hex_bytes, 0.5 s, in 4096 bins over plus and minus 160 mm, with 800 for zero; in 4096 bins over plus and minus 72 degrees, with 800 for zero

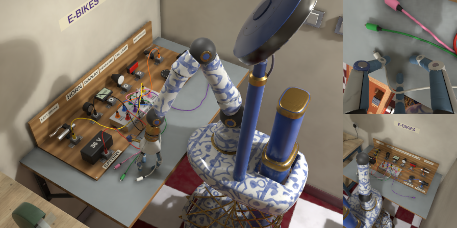R -124 1363 1009, -19 96 -22, 65 29 70, 48, tips 0 -32 147, 28 16 147, -28 16 146. Base. Camera 1387, -1 72 69, 100 1 0

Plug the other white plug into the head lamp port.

7FA79C7497F57F47B7A94800800800800800800800800800800800800
